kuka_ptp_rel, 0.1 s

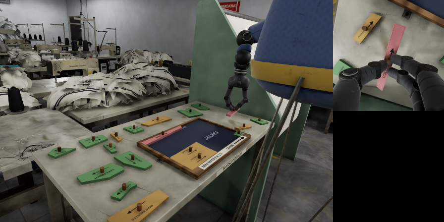R joints 80 86 -113 119 -60 -16 102, 444 -582 90, 0 0 -100, 96 29 0, 1, tips 0 -13 177, 15 13 179, -15 8 177. Torso joints 901. Base. Camera 47 505 427, 59 -73 -33, -76 -64 5

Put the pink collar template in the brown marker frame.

PTP_REL {A1 -0.12, A2 -0.68, A3 0.25, A4 0.17, A5 -0.44, A6 -0.20, A7 -3.16}
GRIP(0.0)
